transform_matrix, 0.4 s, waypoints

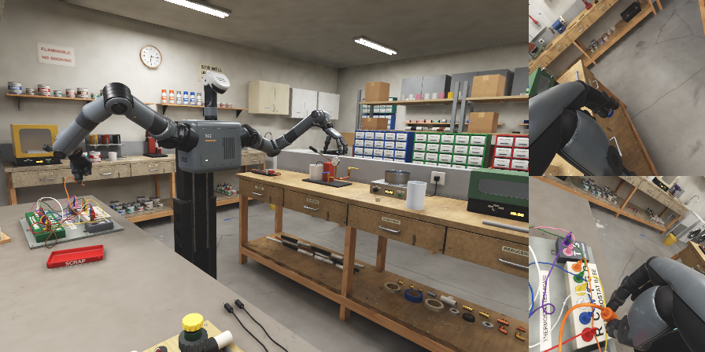R -227 -520 234, -2 -1 -100, -76 65 0, 0, tips 14 36 123, 25 58 124, 6 45 64, -14 43 57. L 333 636 358, 0 0 -100, -100 0 0, 96, tips 17 13 122, 29 -106 123, 6 -107 125, -18 -107 121. Base. Camera 1331 -830 503, -72 67 -17, 68 73 2
right matrix: -0.650 -0.760 -0.015 -0.227 -0.760 0.650 -0.013 -0.520 0.020 0.003 -1.000 0.234; gripper: 0.000; thumb: 0.014 0.036 0.123; index: 0.025 0.058 0.124; middle: 0.006 0.045 0.064; ring: -0.014 0.043 0.057
left matrix: 0.000 -1.000 0.000 0.333 -1.000 0.000 0.000 0.636 0.000 0.000 -1.000 0.358; gripper: 0.096; thumb: 0.017 0.013 0.122; index: 0.029 -0.106 0.123; middle: 0.006 -0.107 0.125; ring: -0.018 -0.107 0.121
base: 0.000 0.000 0.000

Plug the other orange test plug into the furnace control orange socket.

right matrix: -0.509 -0.859 -0.065 -0.258 -0.850 0.513 -0.123 -0.526 0.139 -0.008 -0.990 0.249; thumb: 0.020 0.049 0.119; index: 0.024 0.044 0.119; middle: 0.006 0.045 0.063; ring: -0.013 0.042 0.057
left matrix: 0.000 -1.000 0.000 0.332 -1.000 0.000 0.000 0.635 0.000 0.000 -1.000 0.358
